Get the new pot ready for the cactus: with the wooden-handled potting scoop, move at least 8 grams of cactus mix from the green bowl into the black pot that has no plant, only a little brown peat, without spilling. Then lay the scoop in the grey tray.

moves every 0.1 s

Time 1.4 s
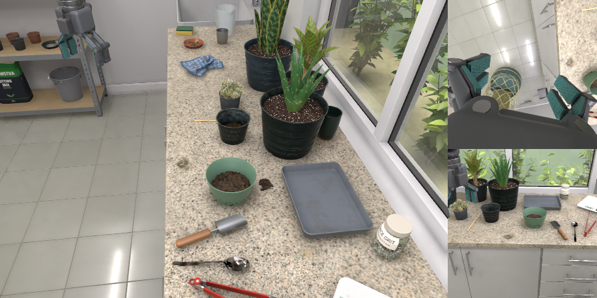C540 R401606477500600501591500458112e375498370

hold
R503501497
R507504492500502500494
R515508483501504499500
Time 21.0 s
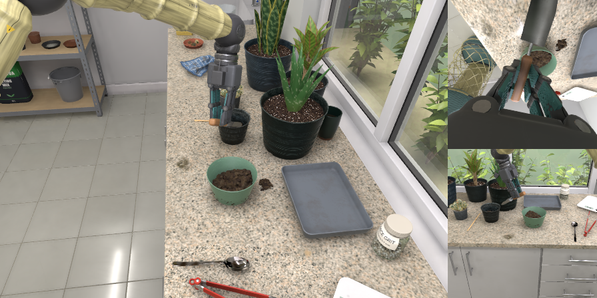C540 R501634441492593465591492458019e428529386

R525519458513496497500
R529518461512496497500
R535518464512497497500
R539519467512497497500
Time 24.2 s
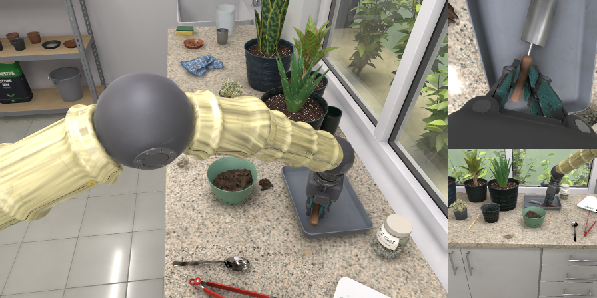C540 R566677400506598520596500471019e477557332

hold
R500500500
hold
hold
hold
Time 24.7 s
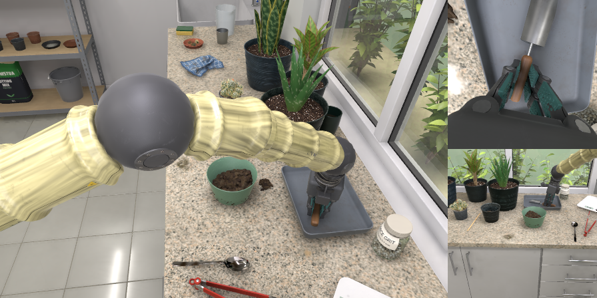C540 R566677399506598520596500471019e477557332

hold
R499499500
hold
hold
hold
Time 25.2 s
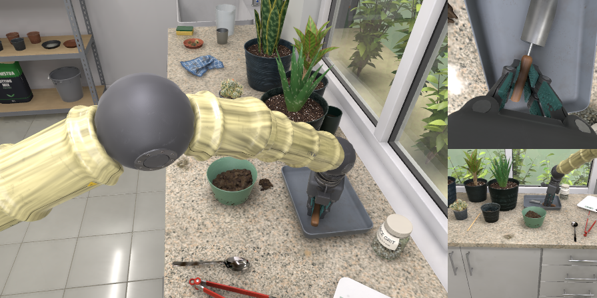C540 R566677399506598520596500471019e477557331

R499499501500500500527
hold
hold
hold
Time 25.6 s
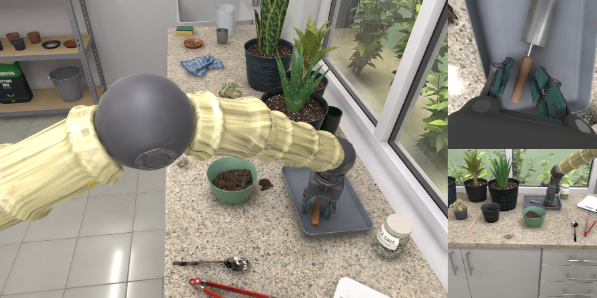C540 R566677400506598520596500471046e477558332

R499497500
R498494500
R497486499500500500505
R495473499
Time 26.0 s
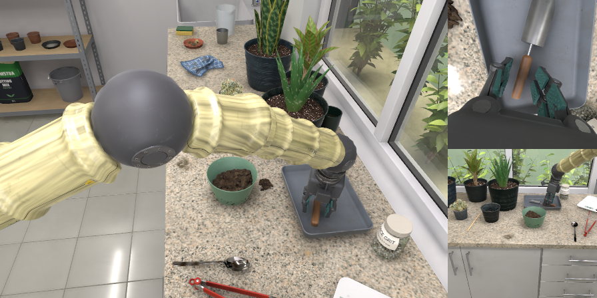C540 R566673399506598520596500471051e476556331

R490462500500500500513
R480459499
R472461498500500499506
R470463497
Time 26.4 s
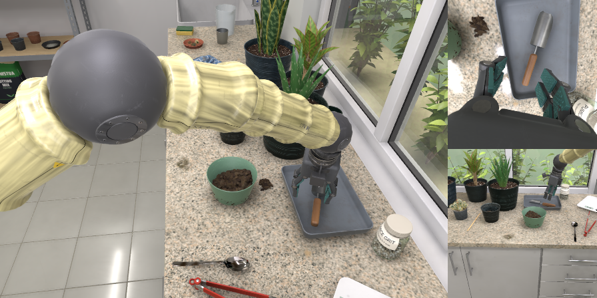C540 R558657398507598521596500471067e469542327

R473469498499500500500
R480479499499500501503
R488489500
hold
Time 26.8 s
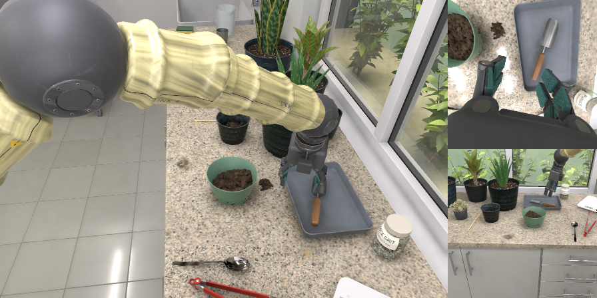C540 R550648398506598520596500471070e462532324

hold
hold
hold
R498497501
